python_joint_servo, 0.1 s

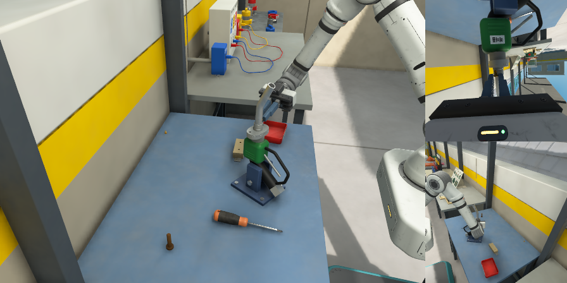R joints 37 40 112 68 82 27, 531 -94 248, 34 89 -29, -93 36 -1, 10. Torso joints 511. Base. Camera 448 816 744, 22 -81 -55, -97 -26 0
arm.servo_j([0.639, 0.697, 1.959, 1.194, 1.429, 0.465])
arm.gripper.move(0.010)
torso.move(0.511)
base.move(0.000, 0.000, 0.000)

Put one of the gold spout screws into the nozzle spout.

arm.servo_j([0.639, 0.702, 1.959, 1.195, 1.427, 0.461])
arm.gripper.move(0.007)
